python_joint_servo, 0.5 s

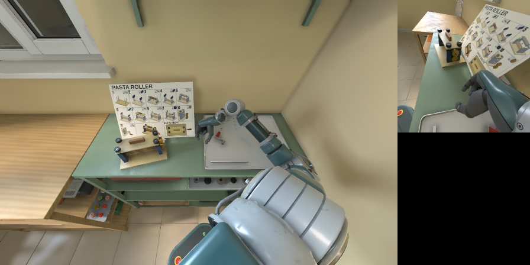R joints -10 48 21 109 83 -81 -9, 405 -313 92, -19 38 -90, 93 37 -4, 17, tips 15 24 125, 15 69 126, 6 44 74, -10 40 66, -21 39 60. Torso joints 722. Base. Head -39 50. Camera 111 -54 619, 50 -40 -77, -63 -78 0
arm.servo_j([-0.170, 0.838, 0.367, 1.897, 1.453, -1.411, -0.163])
arm.gripper.move(0.017)
arm.move_thumb(0.015, 0.024, 0.125)
arm.move_index(0.015, 0.069, 0.126)
arm.move_middle(0.006, 0.044, 0.074)
arm.move_ring(-0.010, 0.040, 0.066)
arm.move_little(-0.021, 0.039, 0.060)
torso.move(0.722)
base.move(0.000, 0.000, 0.000)
head.move(-0.680, 0.874)

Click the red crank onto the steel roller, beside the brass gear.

arm.servo_j([-0.413, 0.810, 0.623, 1.878, 1.560, -1.421, -0.343])
arm.move_middle(0.006, 0.044, 0.075)
arm.move_ring(-0.011, 0.040, 0.066)
